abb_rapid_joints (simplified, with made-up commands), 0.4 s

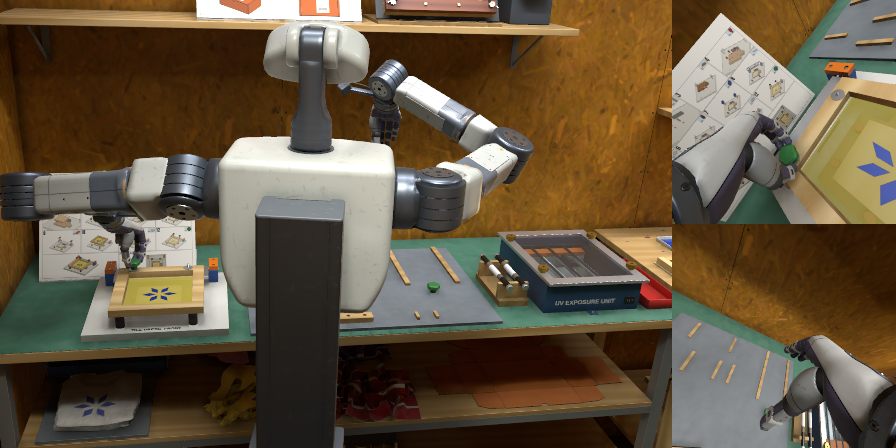R joints 91 33 -67 97 -119 95 -124, 612 -125 405, 0 0 -100, 100 0 0, 96, tips 15 -12 123, 21 106 124, 4 106 125, -13 107 122, -28 104 102. L joints 42 78 -62 88 86 -33 -6, 533 495 99, 0 0 -100, -98 20 0, 28, tips 15 -25 124, 24 -68 126, 6 -68 126, -10 -43 56, -22 -42 51. Torso joints 822. Base. Camera -1139 -90 869, 93 3 -36, 5 -100 4
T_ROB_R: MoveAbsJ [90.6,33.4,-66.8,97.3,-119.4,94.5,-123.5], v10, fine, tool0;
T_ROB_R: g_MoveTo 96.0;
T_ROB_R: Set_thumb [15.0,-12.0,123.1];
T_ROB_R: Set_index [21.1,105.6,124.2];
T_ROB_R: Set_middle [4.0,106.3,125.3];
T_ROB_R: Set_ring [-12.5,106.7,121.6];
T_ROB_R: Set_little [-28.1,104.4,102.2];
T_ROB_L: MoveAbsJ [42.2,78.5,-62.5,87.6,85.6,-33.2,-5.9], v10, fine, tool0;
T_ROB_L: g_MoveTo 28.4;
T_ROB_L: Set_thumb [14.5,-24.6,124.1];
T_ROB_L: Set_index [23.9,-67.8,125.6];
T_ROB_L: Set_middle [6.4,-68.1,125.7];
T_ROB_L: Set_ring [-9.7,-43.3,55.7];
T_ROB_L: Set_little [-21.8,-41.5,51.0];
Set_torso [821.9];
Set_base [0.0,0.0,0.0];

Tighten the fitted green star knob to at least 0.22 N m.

T_ROB_L: MoveAbsJ [43.1,70.9,-55.5,70.5,114.2,-54.8,-64.8], v200, fine, tool0;
T_ROB_L: g_MoveTo 13.4;
T_ROB_L: Set_thumb [15.9,-47.9,117.2];
T_ROB_L: Set_index [22.0,-55.4,122.3];
T_ROB_L: Set_middle [6.1,-56.3,121.4];
T_ROB_L: Set_ring [-9.8,-42.8,55.7];
T_ROB_L: Set_little [-21.4,-41.5,51.0];
Set_base [0.0,-0.2,0.0];
